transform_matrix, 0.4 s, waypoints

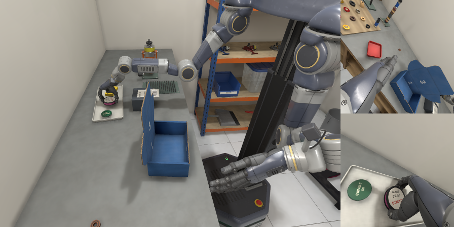R 676 -365 32, 0 0 -100, 86 -50 0, 61, tips 15 9 124, 24 85 125, 6 85 125, -9 41 58, -21 40 52. L 384 286 216, 32 -91 -25, -78 -40 48, 29, tips 55 -104 74, 27 -143 97, 4 -153 102, -18 -144 97, -40 -123 85. Base. Camera 649 563 616, -26 -75 -61, -95 32 1
right matrix: 0.505 0.863 -0.001 0.676 0.863 -0.505 0.001 -0.365 0.000 -0.001 -1.000 0.032; gripper: 0.061; thumb: 0.015 0.009 0.124; index: 0.024 0.085 0.125; middle: 0.006 0.085 0.125; ring: -0.009 0.041 0.058; little: -0.021 0.040 0.052
left matrix: 0.544 -0.777 0.318 0.384 -0.043 -0.404 -0.914 0.286 0.838 0.483 -0.253 0.216; gripper: 0.029; thumb: 0.055 -0.104 0.074; index: 0.027 -0.143 0.097; middle: 0.004 -0.153 0.102; ring: -0.018 -0.144 0.097; little: -0.040 -0.123 0.085
base: 0.000 0.000 0.000

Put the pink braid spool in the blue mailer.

right matrix: 0.487 0.873 0.001 0.636 0.873 -0.487 0.000 -0.325 0.001 0.001 -1.000 0.085; gripper: 0.047; thumb: 0.016 0.021 0.123; index: 0.023 0.078 0.125; middle: 0.006 0.078 0.124; ring: -0.010 0.042 0.057; little: -0.021 0.041 0.052
